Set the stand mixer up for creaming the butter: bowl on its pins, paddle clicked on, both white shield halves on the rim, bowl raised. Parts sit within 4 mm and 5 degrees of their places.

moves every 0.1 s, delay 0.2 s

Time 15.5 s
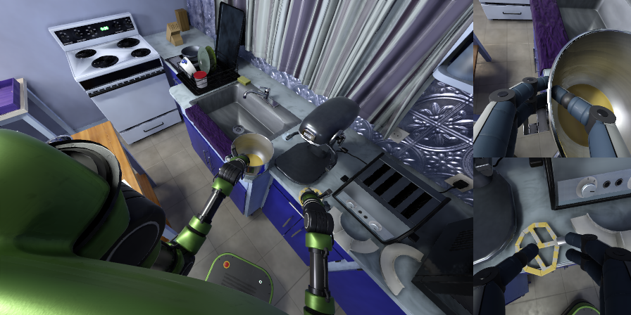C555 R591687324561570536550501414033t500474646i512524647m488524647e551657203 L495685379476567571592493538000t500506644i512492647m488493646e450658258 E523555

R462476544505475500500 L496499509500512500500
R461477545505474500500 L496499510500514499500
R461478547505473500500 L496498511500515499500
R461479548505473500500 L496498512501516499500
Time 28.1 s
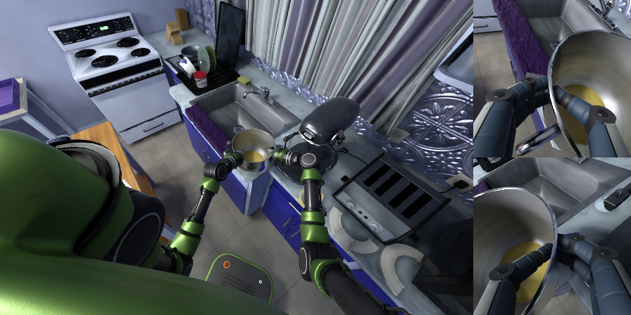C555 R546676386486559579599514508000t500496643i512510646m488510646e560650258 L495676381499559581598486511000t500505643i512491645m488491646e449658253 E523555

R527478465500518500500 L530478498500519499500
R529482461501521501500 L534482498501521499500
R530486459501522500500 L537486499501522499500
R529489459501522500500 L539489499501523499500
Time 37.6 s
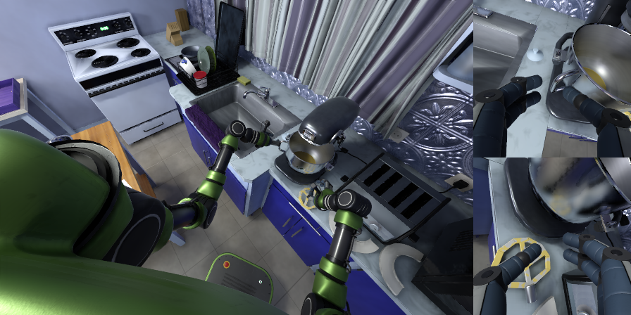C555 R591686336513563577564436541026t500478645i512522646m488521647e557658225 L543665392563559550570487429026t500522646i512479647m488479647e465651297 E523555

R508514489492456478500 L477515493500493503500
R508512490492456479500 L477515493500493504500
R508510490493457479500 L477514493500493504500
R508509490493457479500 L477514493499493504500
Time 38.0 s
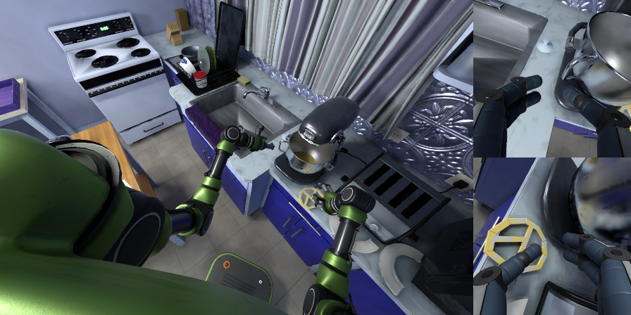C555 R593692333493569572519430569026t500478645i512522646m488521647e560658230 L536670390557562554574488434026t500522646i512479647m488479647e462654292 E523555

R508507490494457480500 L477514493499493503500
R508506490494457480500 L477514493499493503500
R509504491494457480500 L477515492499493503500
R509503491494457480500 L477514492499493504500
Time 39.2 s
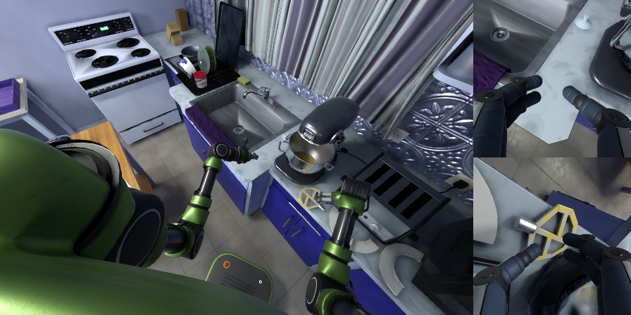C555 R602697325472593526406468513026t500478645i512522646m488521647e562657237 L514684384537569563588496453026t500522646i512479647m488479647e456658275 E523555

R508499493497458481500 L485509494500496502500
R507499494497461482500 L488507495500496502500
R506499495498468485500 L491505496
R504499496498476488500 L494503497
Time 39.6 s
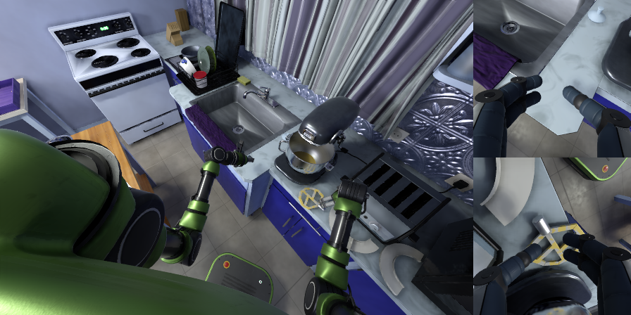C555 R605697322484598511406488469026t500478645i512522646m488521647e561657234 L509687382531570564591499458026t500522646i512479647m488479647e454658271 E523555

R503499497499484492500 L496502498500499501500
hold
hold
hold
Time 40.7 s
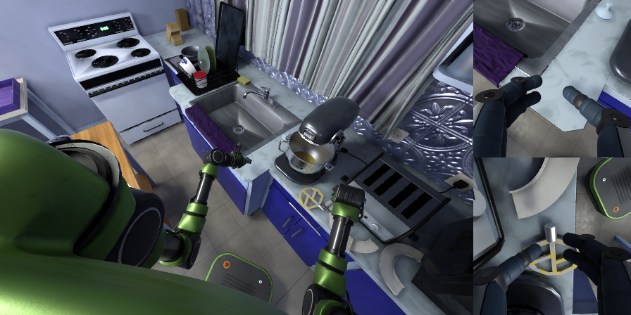C555 R607697321497600505421501439026t500478645i512522646m488521647e559658230 L506689382528571565592500460026t500522646i512479647m488479647e454658269 E523555

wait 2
Rt500499500i500501500m500501500
Rt500490500i500509500m500510500
Rt500488500i500511500m500512500
hold
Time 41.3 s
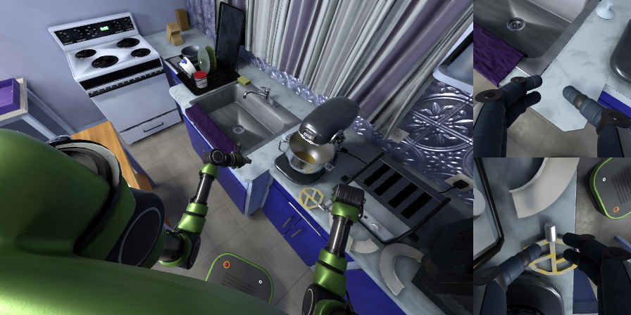C555 R607697321497600505421501439027t500477645i512522646m488522647e559658230 L506689382528571565592500460026t500522646i512479647m488479647e454658269 E523555

Ri500505500
hold
hold
hold
R500503500
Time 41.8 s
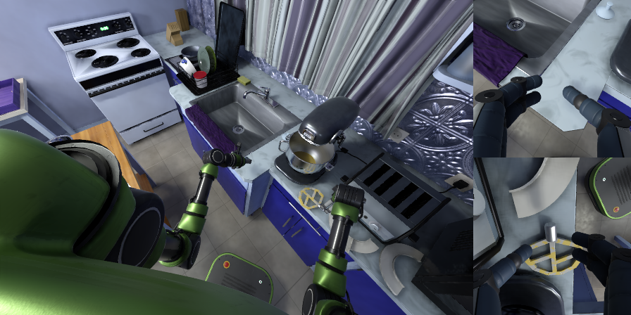C555 R607697321497600505421501439050t500466645i512533646m488533647e559658230 L506689382528571565592500460026t500522646i512479647m488479647e454658269 E523555

R500507501
R500514502500501501500
R500520503
R500524503
R500525502
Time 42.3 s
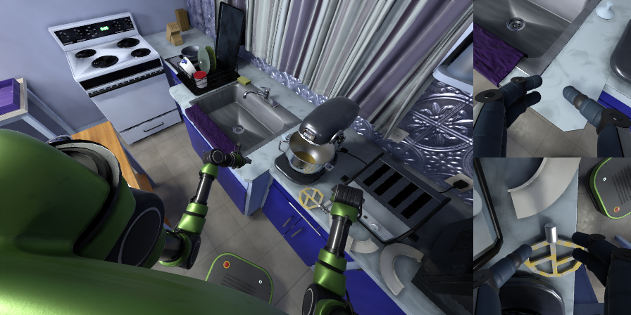C555 R607700322496600505420500440050t500466645i512533646m488533647e559658230 L506689382528571565592500460026t500522646i512479647m488479647e454658269 E523555

R500524501
R499524500
R499523500
R499521500
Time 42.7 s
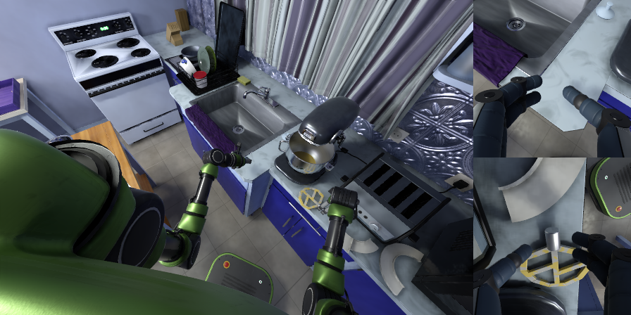C555 R607707323496600505420500440050t500466645i512533646m488533647e559658231 L506689382528571565592500460026t500522646i512479647m488479647e454658269 E523555

R499516500
R499512500
hold
hold
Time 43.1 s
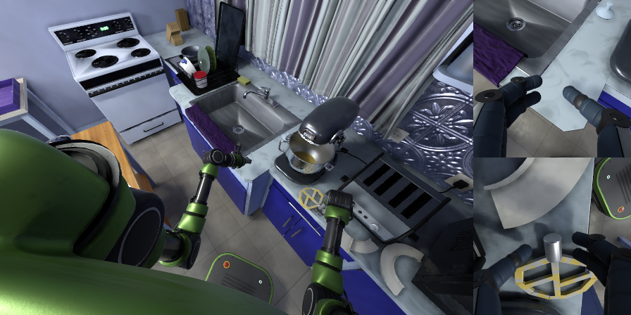C555 R607714323496600505420500440050t500466645i512533646m488533647e559658231 L506689382528571565592500460026t500522646i512479647m488479647e454658269 E523555

hold
hold
Rt500504500i500496500m500495500
Rt500505500i500495500
Rm500495500
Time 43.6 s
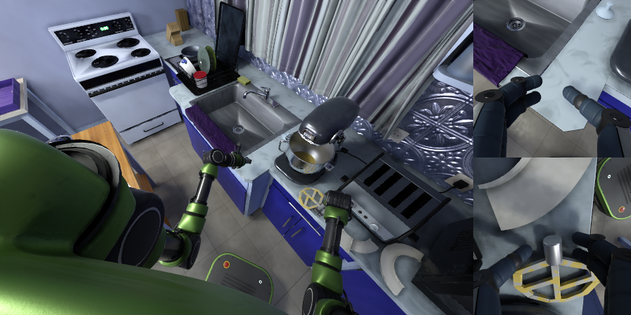C555 R607715323496600505420500440050t500466645i512533646m488533647e559658231 L506689382528571565592500460026t500522646i512479647m488479647e454658269 E523555

Rt500505500i500495500m500494500
Rt500505500i500495500m500494500
Rt500505500m500494500
Rt500505500i500496500m500494500
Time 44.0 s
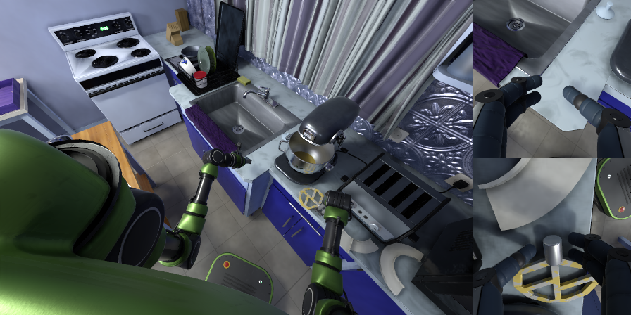C555 R607715323496600505420500440037t500472645i512527646m488526647e559658231 L506689382528571565592500460026t500522646i512479647m488479647e454658269 E523555

Rt500505500i500496500m500494500
Rt500505500i500496500m500494500
Rt500505500i500496500m500494499
Rt500505500i500496500m500494499
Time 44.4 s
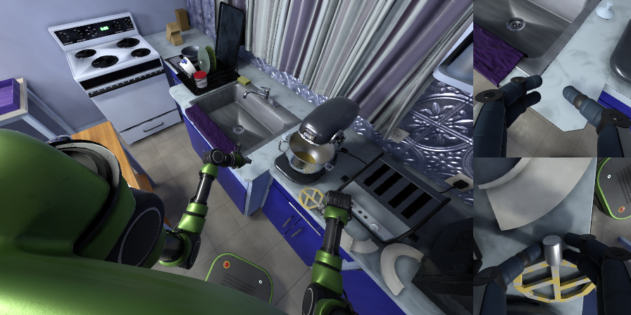C555 R607715323496600505420500440025t500478645i512522646m488519647e559658231 L506689382528571565592500460026t500522646i512479647m488479647e454658269 E523555

Rt500499500i500496500m500499499
Rt500499500i500496501
Ri500495500
Rt500501500i500499500
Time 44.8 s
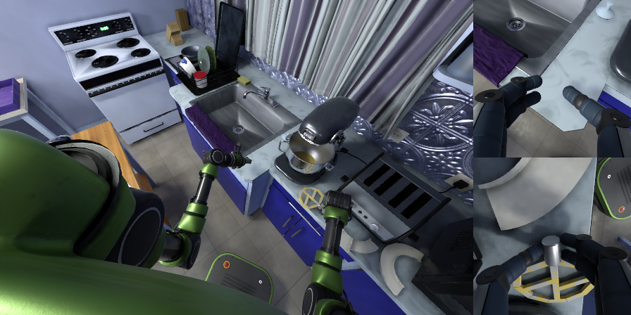C555 R607715323496600505420500440021t500480646i512518647m488518647e559658231 L506689382528571565592500460026t500522646i512479647m488479647e454658269 E523555

Rt500515494i500491496m500489496
Rt500528486i500481491m500479492
Rt500535479i500473486m500472487
R500499499i500473486
R500497499t500532482
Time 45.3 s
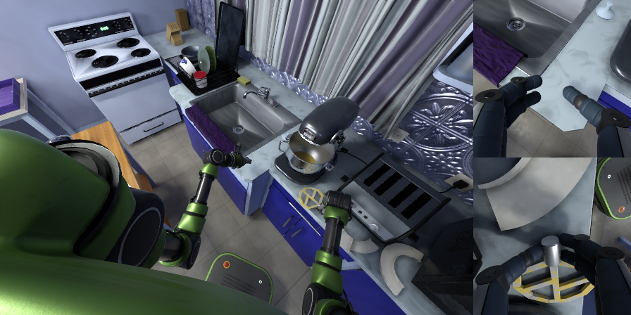C555 R607715323496600505420500440017t500482644i512516646m488516646e559658231 L506689382528571565592500460026t500522646i512479647m488479647e454658269 E523555

R500495499i500472486
R500490499m500472486
R500485499
R500479499
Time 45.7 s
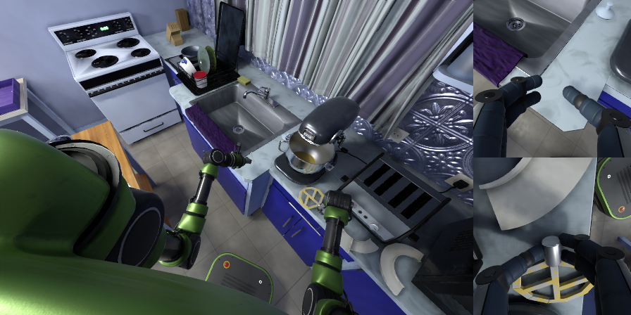C555 R607715323496600505420500440016t500483644i512516646m488516646e559658231 L506689382528571565592500460026t500522646i512479647m488479647e454658269 E523555

R499474499
R499470499
R499469499
R500474499
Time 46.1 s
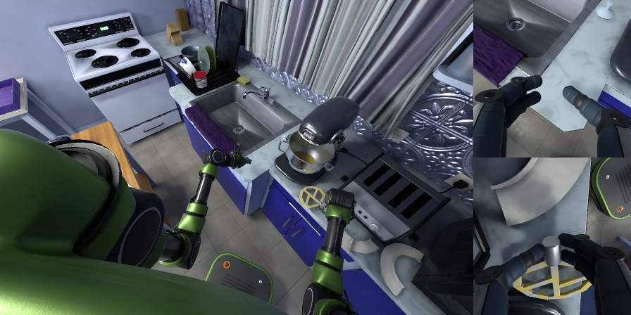C555 R607710323496600505420500440016t500483644i512516646m488516646e559658231 L506689382528571565592500460026t500522646i512479647m488479647e454658269 E523555

R500480499
R500488499
hold
hold
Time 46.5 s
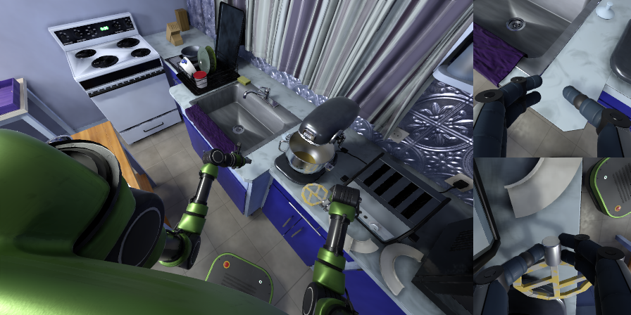C555 R607702323496600505420500440016t500483644i512516646m488516646e559658231 L506689382528571565592500460026t500522646i512479647m488479647e454658269 E523555

hold
hold
R492499496500502500500
R483499491499504500500
R466500483498507499500
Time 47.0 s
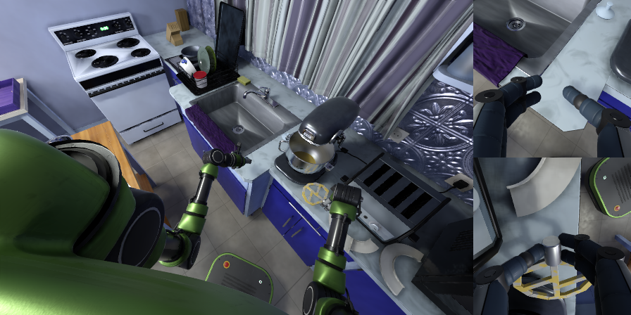C555 R607700323496600505420500440016t500483644i512516646m488516646e559658232 L506689382528571565592500460026t500522646i512479647m488479647e454658269 E523555

R451502475497511499500
R436505467495515499500 L499499499
R426510462494519500500t500531483i500472485
R422516459493522500500
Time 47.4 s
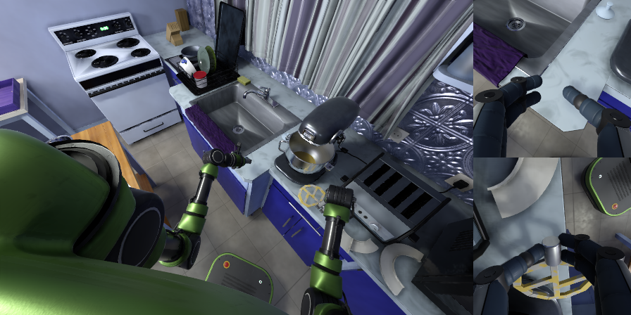C555 R599701319497600503416500445016t500483644i512516646m488516646e556658227 L506689382528571565592500460026t500522646i512479647m488479647e454658269 E523555

R423524458493524501500
R428533460492526501500
R432542462490529502500
R438551466488533504500
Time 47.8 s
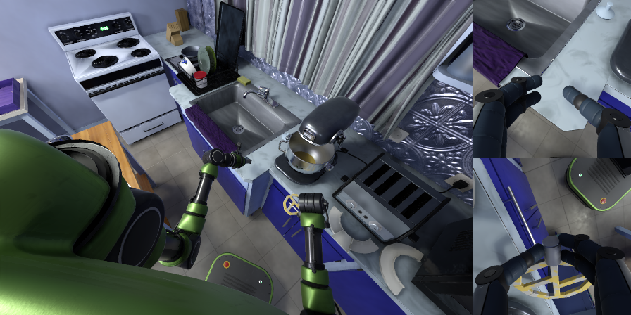C555 R576705307498600497407497464016t500483644i512516646m488516646e554658217 L506689382528571565592500460026t500522646i512479647m488479647e454658269 E523555

R444559470486537506500
R450565475484541508500
R456567480482545511500
R462563485480549514500
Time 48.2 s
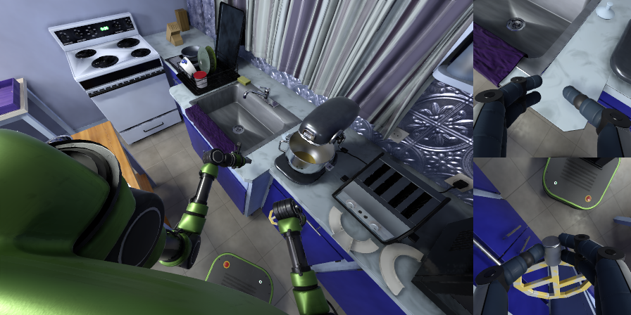C555 R556720296492599488400492497016t500483644i512516646m488516646e555658217 L506689382528571565592500460026t500522646i512479647m488479647e454658269 E523555

R467556489479552517500
R471545493479553520500
R475533495480554522500
R478520497482553524500
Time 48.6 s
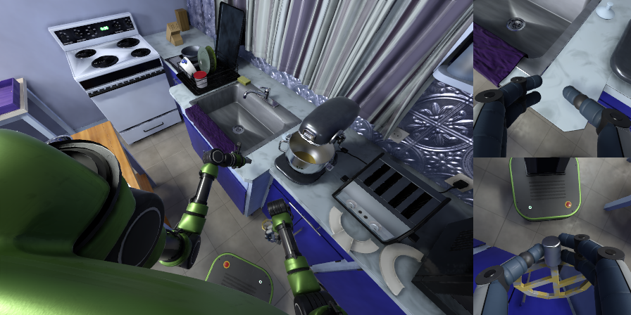C555 R543740291471593477413484547016t500483644i512516646m488516646e553658230 L506689382528571565592500460026t500522646i512479647m488479647e454658269 E523555

R480509499484553526500
R482497503486551528500
R485488507489551530500
R490478511493550533500t500530484m500471485
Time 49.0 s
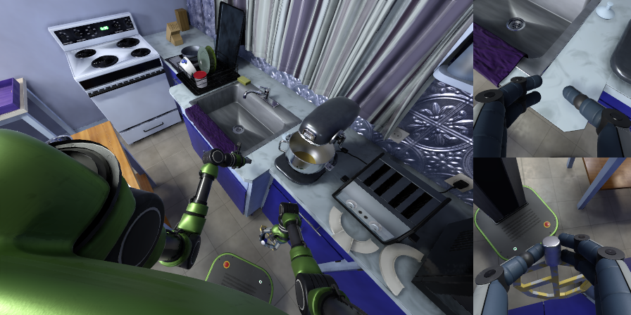C555 R534748289438577485457482589016t500483644i512516646m488516646e556656240 L506689382528571565592500460026t500522646i512479647m488479647e454658269 E523555

R495469515498549534500
R502459519503547535500
R509449522507546535500 L500499499
R517440524512544534500
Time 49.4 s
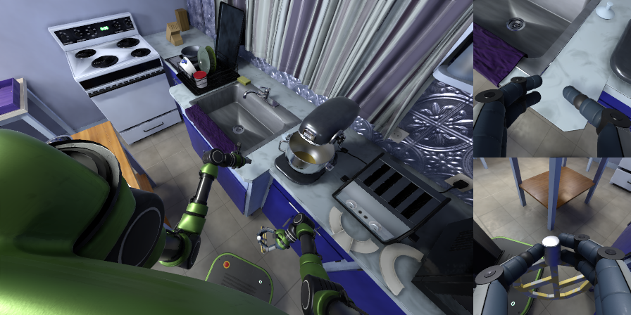C555 R529743293417552519514487598016t500483644i512516646m488516646e559657235 L506689382528571565592500460026t500522646i512479647m488479647e454658269 E523555

R525434524515542532500
R533429524518538528500
R538426523519535524500
R543425522519531520500
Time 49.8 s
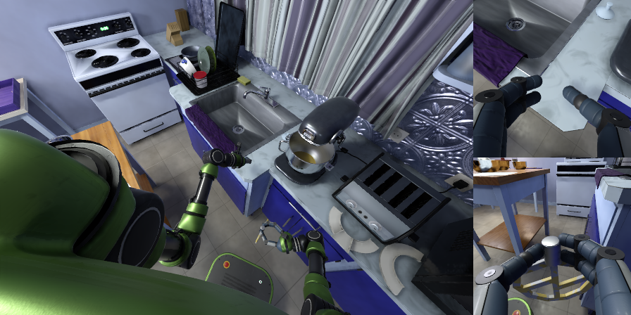C555 R533726302423519561561493579016t500483644i512516646m488516646e555658223 L506689382528571565592500460026t500522646i512479647m488479647e454658269 E523555

R545425521519528517500
R547426520518525513500
R548427520517523510500
R549428520515521508500
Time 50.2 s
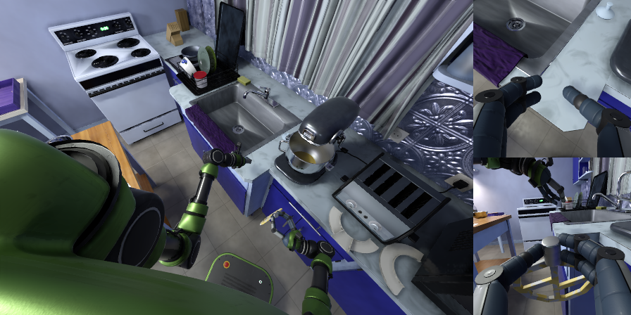C555 R546702310449490585586498551016t500483644i512516646m488516646e550658214 L506689382528571565592500460026t500522646i512479647m488479647e454658269 E523555

R550429521514520506500
R551429523513519504500
R551429525512518503500
R551429527511517502500
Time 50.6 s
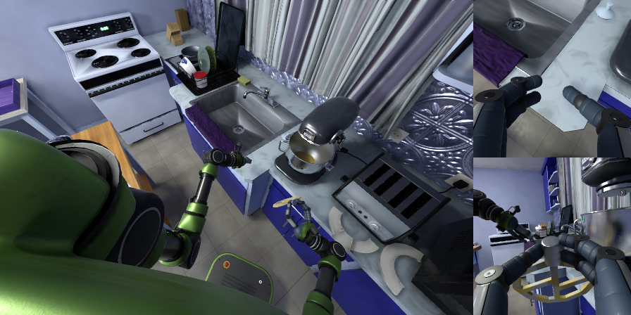C555 R562680317471471591595500530016t500483644i512516646m488516646e546658211 L506689382528571565592500460026t500522646i512479647m488479647e454658269 E523555

R550430528510517502500
R549433530510516502500
R546438532509515501500
R538450534508512501500
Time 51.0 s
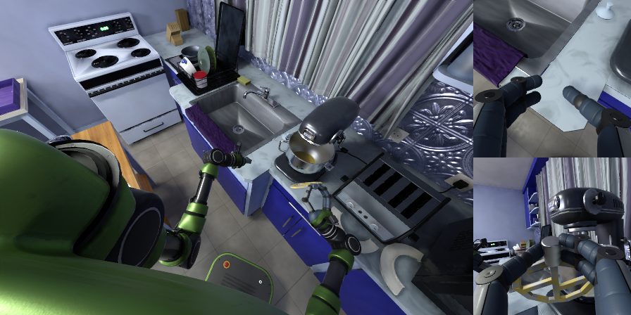C555 R579658325489460591599500512016t500483644i512516646m488516646e548658213 L506689382528571565592500460026t500522646i512479647m488479647e454658269 E523555

R529463535506509500500
R519481534504506500500
R510493531
R504501524
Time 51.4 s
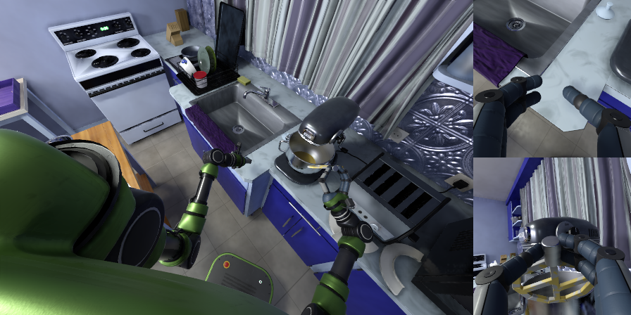C555 R592641336502452588600500498016t500483644i512516646m488516646e554659220 L506689382528571565592500460026t500522646i512479647m488479647e454658269 E523555

R501503517
Rt500530485i500471484
hold
hold
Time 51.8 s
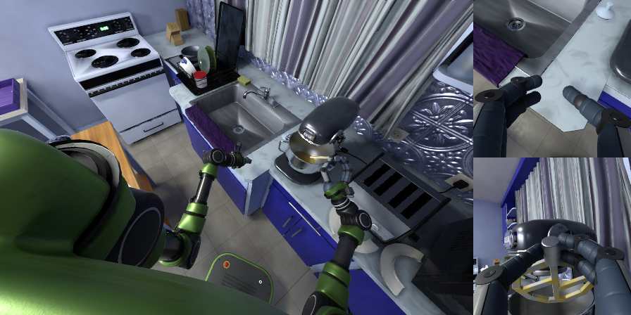C555 R594640344505451587600500495016t500483644i512516646m488516646e558658226 L506689382528571565592500460026t500522646i512479647m488479647e454658269 E523555

hold
R500501502
R500504506501500500500
R500509512
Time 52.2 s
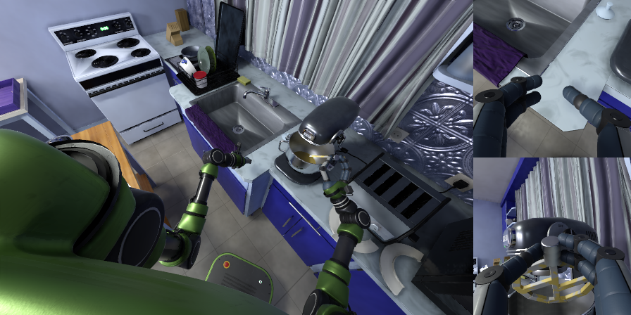C555 R595640346505451587600500495016t500482644i512515646m488515645e559658227 L506689382528571565592500460026t500522646i512479647m488479647e454658269 E523555

R500514517502500501500
R500518521502500501500
R501519523503500501500
R501520523
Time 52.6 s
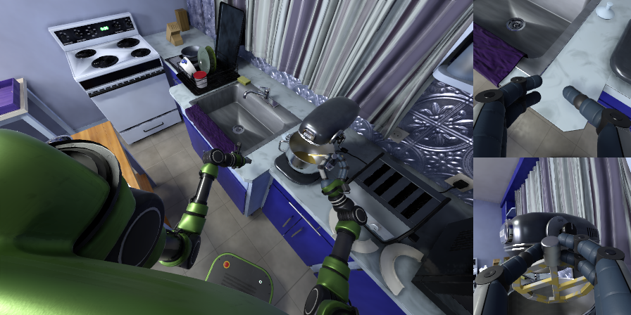C555 R595643350505450586600501495016t500482644i512515646m488515645e560658229 L506689382528571565592500460026t500522646i512479647m488479647e454658269 E523555

R501519523501500501500
R500518523498500500500
R500517523495500500500
R500516521491500500500
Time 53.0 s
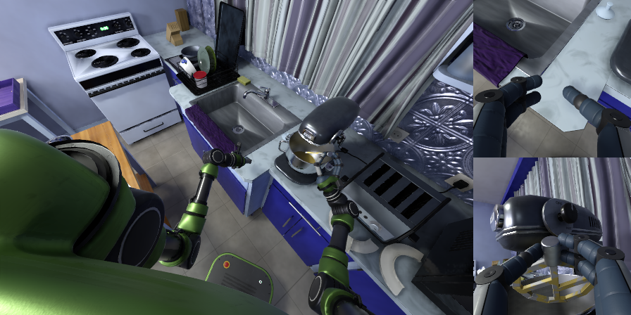C555 R595650357506448585600502495016t500482644i512515646m488515645e565656237 L506689382528571565592500460026t500522646i512479647m488479647e454658269 E523555

R500514518487500500500
R500511515485500501500
R500508512484500501500
R500507510484500501500
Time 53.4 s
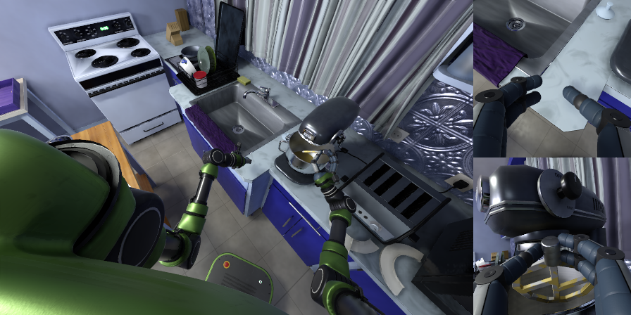C555 R595655364505457590600501495016t500482644i512515646m488515645e567655241 L506689382528571565592500460026t500522646i512479647m488479647e454658269 E523555

R500506508484500500500
R500505507484500500500
R500504507483501500500
R500504507483501500500
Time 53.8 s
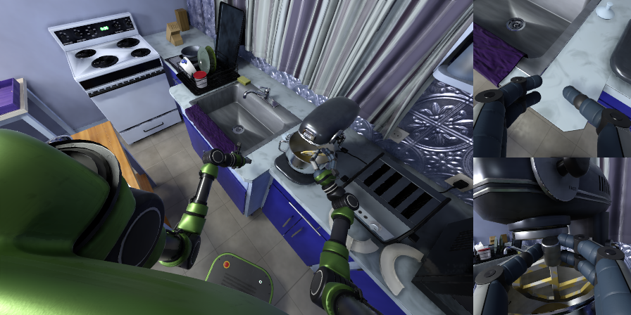C555 R595658368506473596600501495016t500482644i512515646m488515645e566655241 L506689382528571565592500460026t500522646i512479647m488479647e454658269 E523555

R500505508483500500500
R500505509484500500500
R500506511484500500500
R500505514484500501500
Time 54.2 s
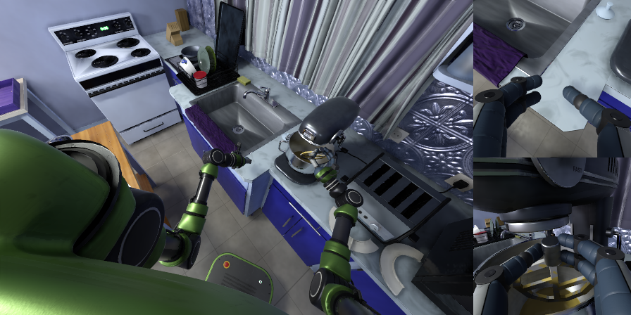C555 R596661370506491599600500494016t500482644i512515646m488515645e566656240 L506689382528571565592500460026t500522646i512479647m488479647e454658269 E523555

R500505517485500501500
R500503517487500500500
R500502515490500500500
R500501510
